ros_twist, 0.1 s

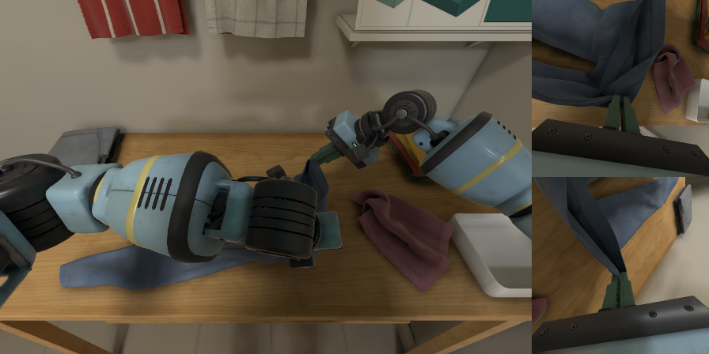R 630 -119 142, 27 60 -75, 22 72 66, 2. L 428 -78 121, 39 -29 -87, -7 -95 29, 5. Base. Head 0 45. Camera 193 0 520, 71 0 -71, 0 -100 0

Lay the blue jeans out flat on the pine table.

right_twist: {linear: {x: 0.002, y: -0.091, z: -0.087}, angular: {x: -0.07, y: 0.08, z: -0.03}}
right_gripper: {position: 0.003}
left_twist: {linear: {x: -0.002, y: -0.080, z: -0.076}, angular: {x: 0.08, y: 0.04, z: 0.04}}
left_gripper: {position: 0.004}
cmd_vel: {linear: {x: 0.000, y: 0.000}, angular: {z: 0.00}}
head: {pan: 0.00, tilt: 0.00}
